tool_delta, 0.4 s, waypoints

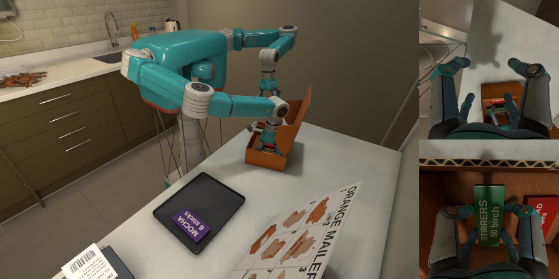R 228 561 675, 0 100 0, 92 0 39, 57, tips 0 -35 122, 36 0 123, 0 35 122, -36 0 122. L 270 451 928, 11 99 -4, 93 -9 36, 86, tips 0 49 123, 50 0 123, 0 -50 123, -49 0 123. Base. Camera 1377, -2 58 81, 100 3 0

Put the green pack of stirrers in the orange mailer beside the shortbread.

R500500500500500500511t500494500i506500500m500506500r494500500 L500500500500500500499t500500500i500500500m500501500r499500500 B500500500
